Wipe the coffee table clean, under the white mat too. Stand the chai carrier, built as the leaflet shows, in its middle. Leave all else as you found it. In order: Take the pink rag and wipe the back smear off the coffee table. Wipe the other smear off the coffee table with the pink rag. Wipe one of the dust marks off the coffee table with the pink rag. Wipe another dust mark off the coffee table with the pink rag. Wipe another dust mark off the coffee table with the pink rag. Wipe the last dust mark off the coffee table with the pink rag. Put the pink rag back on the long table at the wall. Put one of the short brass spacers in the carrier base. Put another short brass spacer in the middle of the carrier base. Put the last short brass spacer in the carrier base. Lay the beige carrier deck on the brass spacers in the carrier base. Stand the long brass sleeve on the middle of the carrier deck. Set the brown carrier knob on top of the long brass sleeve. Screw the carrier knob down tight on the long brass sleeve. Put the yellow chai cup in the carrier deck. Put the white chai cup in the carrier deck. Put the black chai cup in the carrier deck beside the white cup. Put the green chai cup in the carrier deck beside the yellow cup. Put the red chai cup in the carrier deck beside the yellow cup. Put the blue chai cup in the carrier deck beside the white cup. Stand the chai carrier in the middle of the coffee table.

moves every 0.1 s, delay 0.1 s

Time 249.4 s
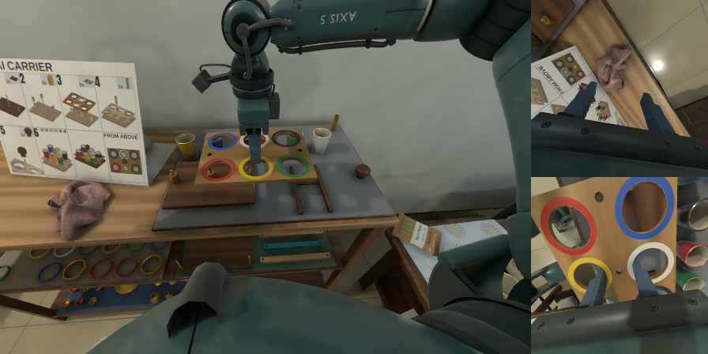C546 R491570336501600500495500600041e566508322 L383549313503599514427511432070e365532242 E486546

R469499496e471499502
R484500498
R495500499
hold
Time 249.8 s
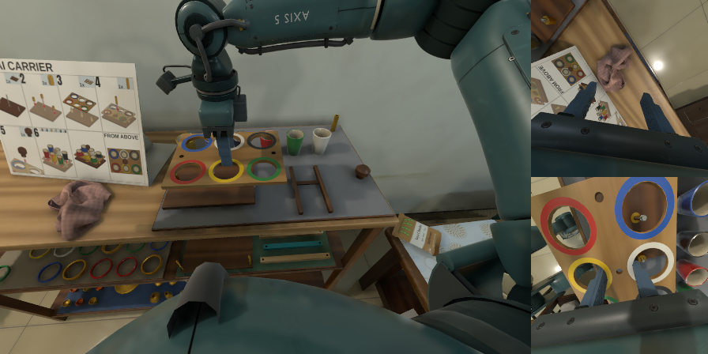C546 R480570334500600500496500600041e553508323 L383549313503599514427511432070e365532243 E486546

hold
R490500508
R479501516
R473502519
R473502519501499501500
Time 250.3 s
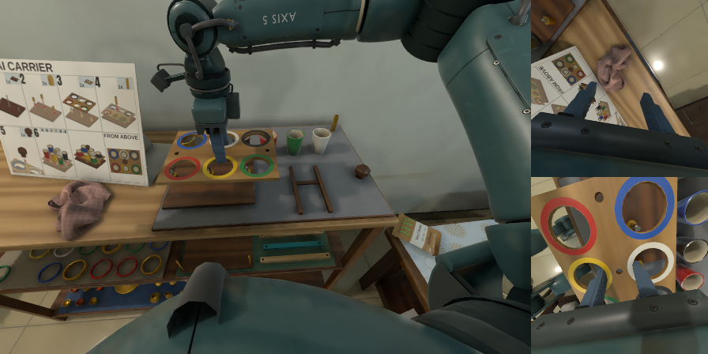C546 R475570338500600500496500600041e548509324 L383549313503599514427511432070e365532242 E486546

R476502516
R481502513
R489504508
R496507503
